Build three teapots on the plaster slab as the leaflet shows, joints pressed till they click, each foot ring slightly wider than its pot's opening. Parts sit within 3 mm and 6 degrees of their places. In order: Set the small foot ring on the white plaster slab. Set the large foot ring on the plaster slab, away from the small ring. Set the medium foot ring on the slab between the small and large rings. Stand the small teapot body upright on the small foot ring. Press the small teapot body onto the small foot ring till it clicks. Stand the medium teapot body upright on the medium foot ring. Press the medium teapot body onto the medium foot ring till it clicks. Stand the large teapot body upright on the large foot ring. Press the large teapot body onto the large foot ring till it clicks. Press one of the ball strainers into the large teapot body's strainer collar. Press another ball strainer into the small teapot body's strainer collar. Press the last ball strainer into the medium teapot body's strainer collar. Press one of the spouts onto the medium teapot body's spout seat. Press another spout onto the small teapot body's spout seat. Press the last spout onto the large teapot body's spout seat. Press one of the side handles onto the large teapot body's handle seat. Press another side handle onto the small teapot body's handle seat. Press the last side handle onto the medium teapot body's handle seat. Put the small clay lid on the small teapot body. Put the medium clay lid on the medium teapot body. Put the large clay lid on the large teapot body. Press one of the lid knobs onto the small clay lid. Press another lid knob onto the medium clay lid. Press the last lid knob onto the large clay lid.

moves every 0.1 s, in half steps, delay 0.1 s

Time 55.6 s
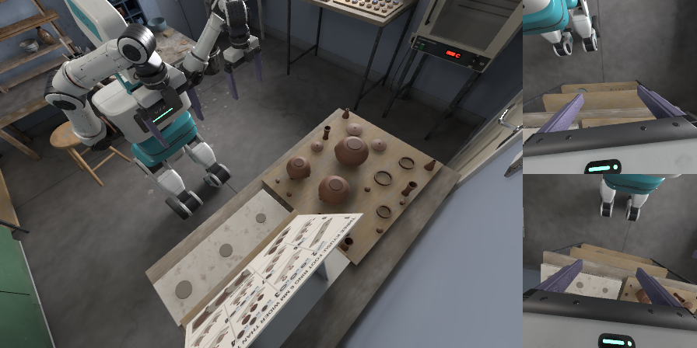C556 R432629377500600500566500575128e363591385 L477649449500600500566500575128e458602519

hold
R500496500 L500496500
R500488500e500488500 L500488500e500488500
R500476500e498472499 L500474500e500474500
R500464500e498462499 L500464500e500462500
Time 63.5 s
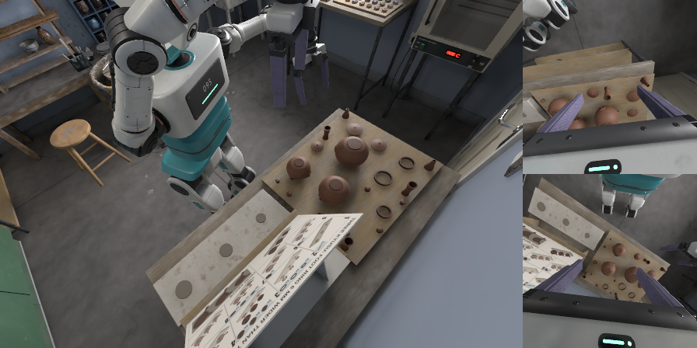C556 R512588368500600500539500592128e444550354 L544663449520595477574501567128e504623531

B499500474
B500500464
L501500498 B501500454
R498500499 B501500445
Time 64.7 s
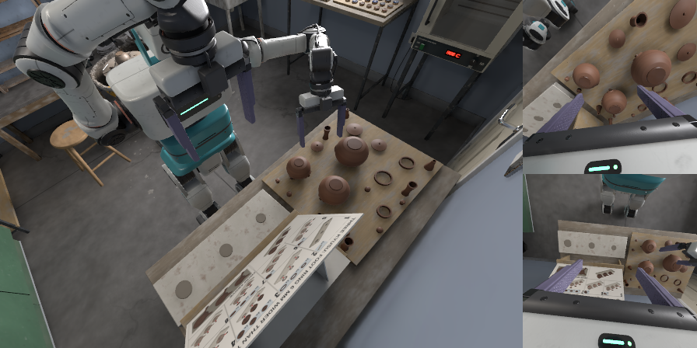C556 R476588331500600500576500565128e406550349 L542663389508595470597500526128e544623476

R502500501 B500500435
B500500442
B500500450
B500500460
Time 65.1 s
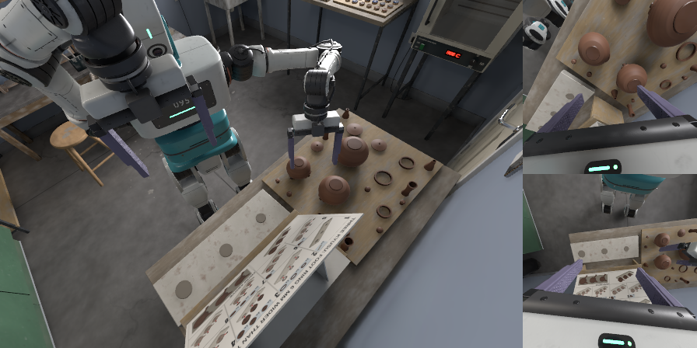C556 R455588320500600500588500547128e392550352 L531663363501595469600500505128e552623449

B500500471
R502500501 L502500501 B500500482
B500500492
R504500502 L503500504
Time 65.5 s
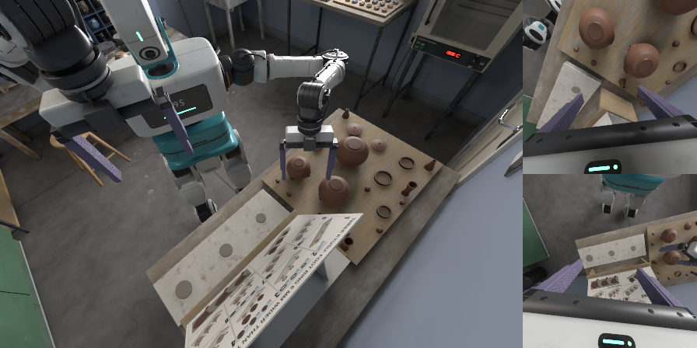C556 R443588317500600500593500537128e385550355 L524663350498595469600500494128e554623436

L501500503
hold
hold
L522500495506508496500
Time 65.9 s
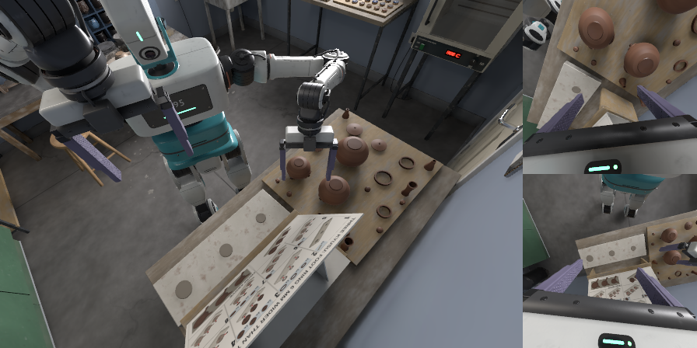C556 R443588317500600500593500536128e386550355 L524663350498595469600500494128e554623436

L546500491512516493460
L564500486518520491460
L575502482521522488460
L579506482522524486500
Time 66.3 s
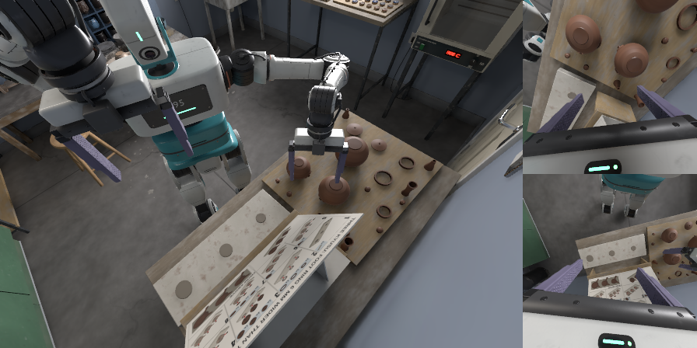C556 R443588317500600500593500536128e385550355 L532663348499597477599497483128e554624431

L580510480520524485460
L580512480520524485463
L580516480520524485500
L580518480520526485500e491482454
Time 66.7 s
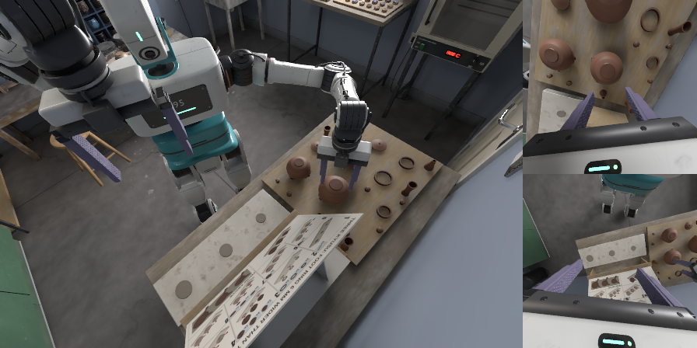C556 R443588317500600500593500536128e385550355 L550665344505600493593493465065e552624419

L580520480521526483500e489476453
L581524483521524483500e485486451
L577528481520524485500e482492449
L577534481520524485500
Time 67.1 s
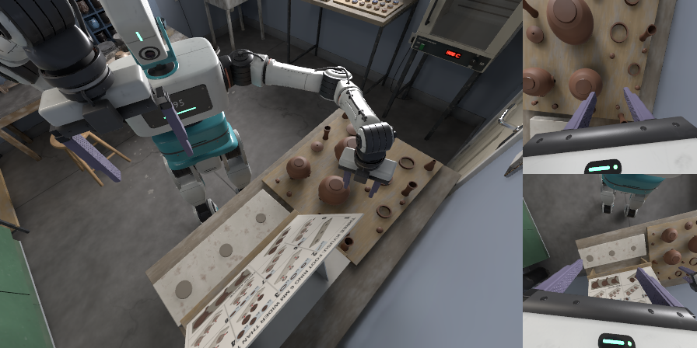C556 R443588317500600500593500536128e385550355 L567670340515599508584491446065e550621408

L576538480518526484500
L569546484520526485500
L566552487520526485500
L558560489520526485500
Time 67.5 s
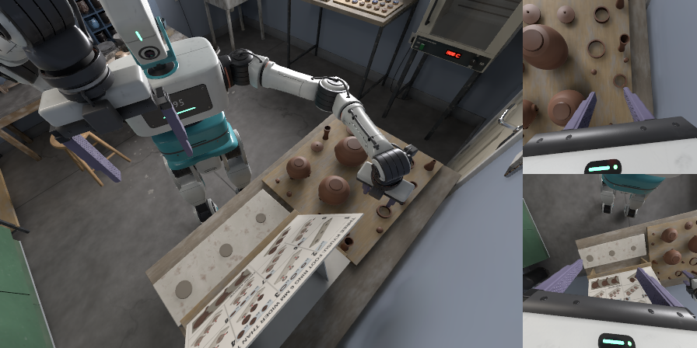C556 R443588317500600500593500536128e385549355 L583678337526595519572494430065e544621396

L547564493518524484500
L532556497515520487500
L518542500511516490500
L509524500
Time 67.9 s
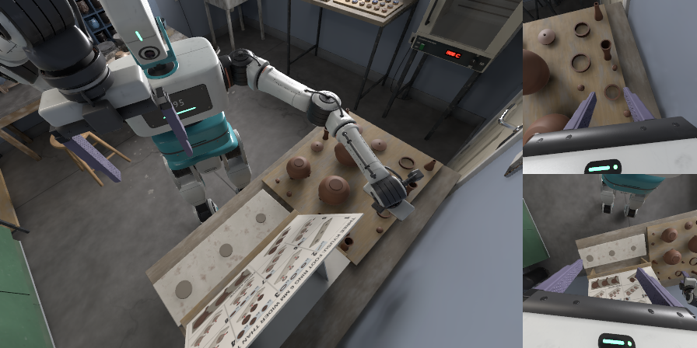C556 R443588317500600500593500536128e385549355 L592689336537589527560499420065e538626387

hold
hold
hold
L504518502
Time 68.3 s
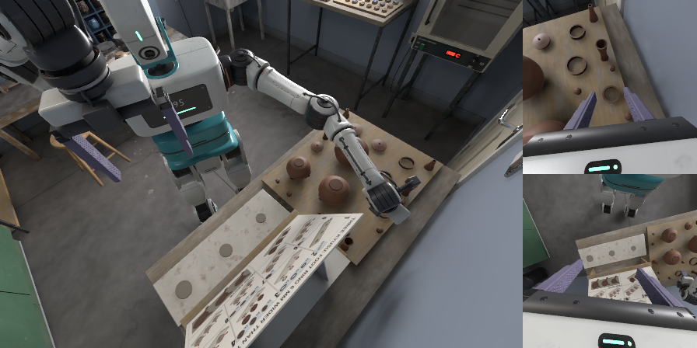C556 R443588317500600500593500536128e385549355 L594693336542587528555500417065e537627386

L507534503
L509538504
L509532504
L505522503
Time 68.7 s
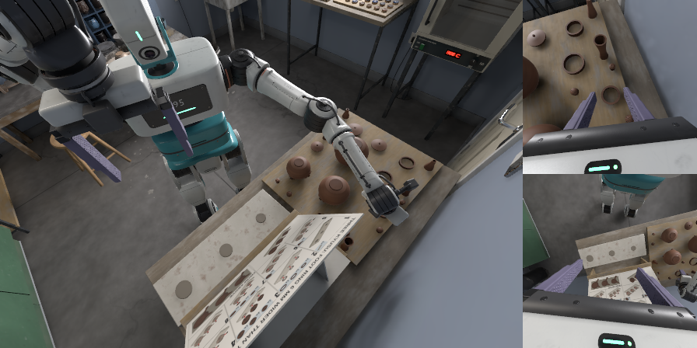C556 R443588317500600500593500536128e385550355 L595699336541587528555500417065e536630385

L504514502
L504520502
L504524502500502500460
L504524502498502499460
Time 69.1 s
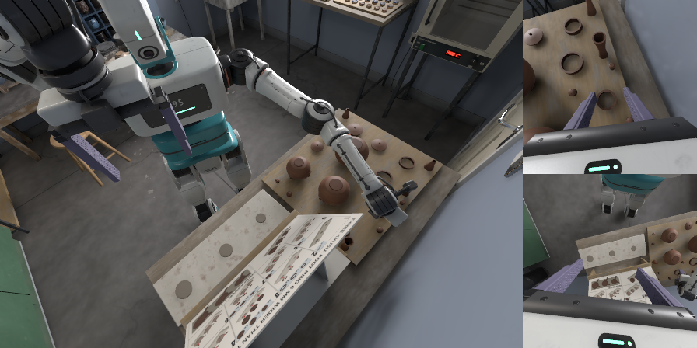C556 R442587317500600500593500536128e385549355 L595701337542587528555500417065e534631384

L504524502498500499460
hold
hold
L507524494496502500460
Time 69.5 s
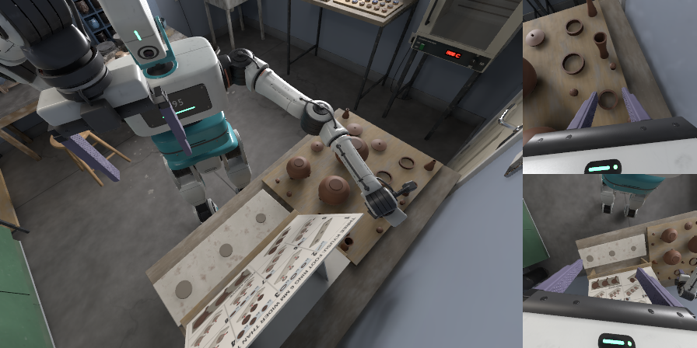C556 R442587317501600500593500536128e385549355 L595701338542586529555502417047e534631384

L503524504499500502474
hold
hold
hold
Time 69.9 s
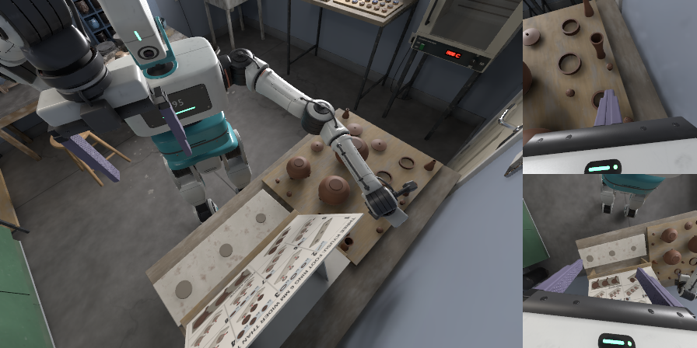C556 R442587317500600500593500536128e385549355 L596701336543586526554498416000e535631384

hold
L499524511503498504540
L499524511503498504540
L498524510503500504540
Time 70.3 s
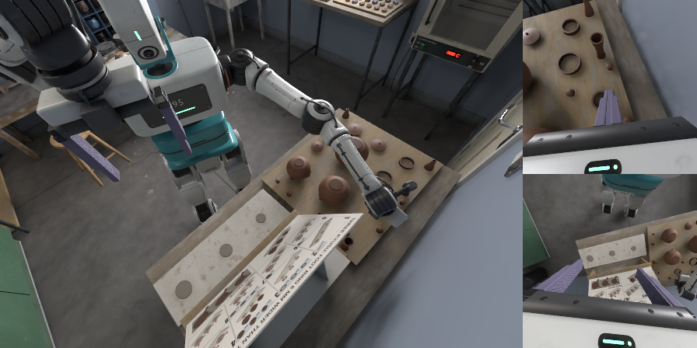C556 R442587317500600500593500536128e385549355 L596701336543586526555498416000e535631385

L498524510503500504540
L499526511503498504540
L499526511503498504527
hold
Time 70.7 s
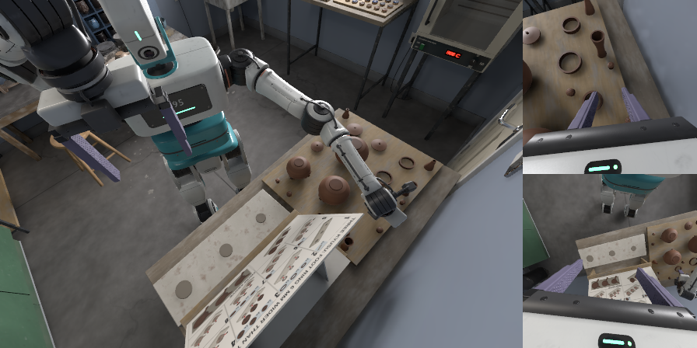C556 R443588317500600500593500536128e385550355 L596703337542586527555500416065e534631384

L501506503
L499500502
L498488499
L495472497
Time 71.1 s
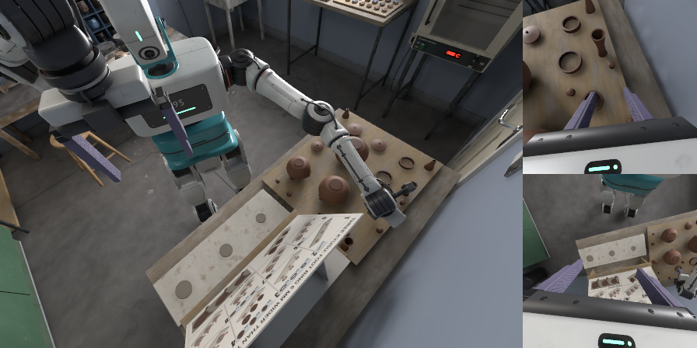C556 R443588317500600500593500536128e385550355 L596703337542586528555500416065e535632385

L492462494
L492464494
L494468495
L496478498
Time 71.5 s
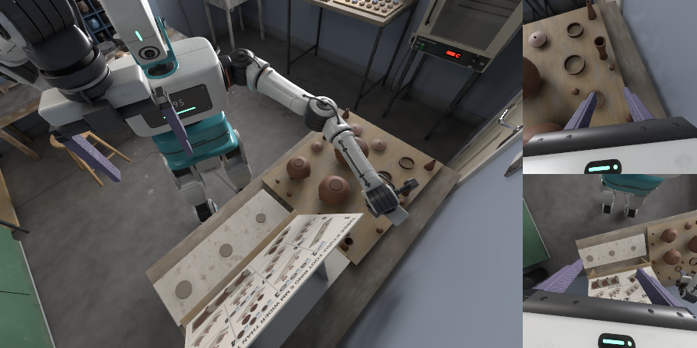C556 R443588317500600500593500536128e385550355 L594696336542587527555500416065e536629386

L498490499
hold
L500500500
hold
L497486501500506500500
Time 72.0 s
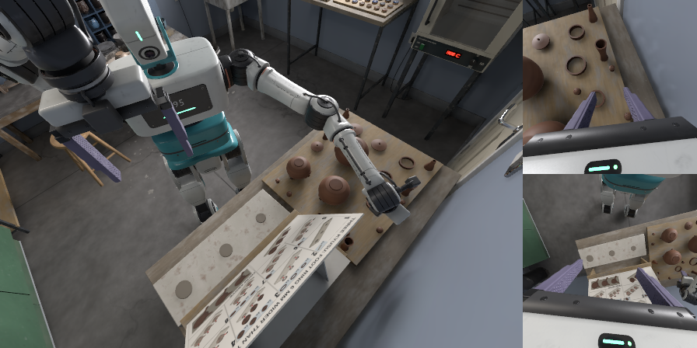C556 R443588317500600500593500536128e385550355 L594694336542587527555500416065e537628386

L491460505500514500500
L481458518500520500500
L468484536500524500500
L463512542502524501500
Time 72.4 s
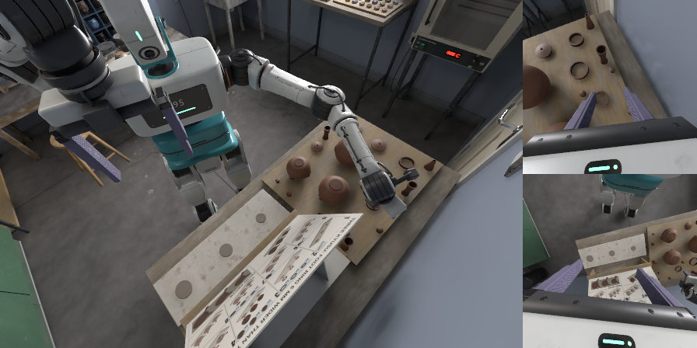C556 R443588317500600500593500536128e385550355 L592687337545586523547499412065e543626394

L477534531502520501500
L491542515501516503500
L498528504
hold
